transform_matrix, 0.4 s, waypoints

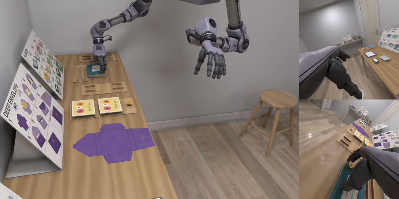R 332 -381 53, 1 1 -100, 42 91 1, 72, tips 15 6 125, 24 87 126, 5 100 128, -11 40 66, -27 37 59. L 330 402 301, 45 18 -87, -30 -89 -34, 96, tips 15 12 123, 26 -105 124, 5 -106 125, -16 -106 122, -40 -102 103. Base. Camera 1123 1031 752, -55 -66 -50, -78 63 3
right matrix: -0.907 0.421 0.007 0.332 0.421 0.907 0.008 -0.381 -0.003 0.010 -1.000 0.053; gripper: 0.072; thumb: 0.015 0.006 0.125; index: 0.024 0.087 0.126; middle: 0.005 0.100 0.128; ring: -0.011 0.040 0.066; little: -0.027 0.037 0.059
left matrix: 0.840 -0.300 0.452 0.330 -0.415 -0.892 0.180 0.402 0.349 -0.338 -0.874 0.301; gripper: 0.096; thumb: 0.015 0.012 0.123; index: 0.026 -0.105 0.124; middle: 0.005 -0.106 0.125; ring: -0.016 -0.106 0.122; little: -0.040 -0.102 0.103
base: 0.000 0.000 0.000

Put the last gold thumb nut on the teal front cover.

right matrix: -0.906 0.424 0.000 0.332 0.424 0.906 -0.001 -0.382 -0.001 -0.001 -1.000 0.070; gripper: 0.066; thumb: 0.015 0.007 0.125; middle: 0.005 0.088 0.126; little: -0.027 0.037 0.060
left matrix: 0.840 -0.300 0.452 0.329 -0.414 -0.892 0.179 0.401 0.349 -0.337 -0.874 0.300
base: 0.000 0.000 -0.001
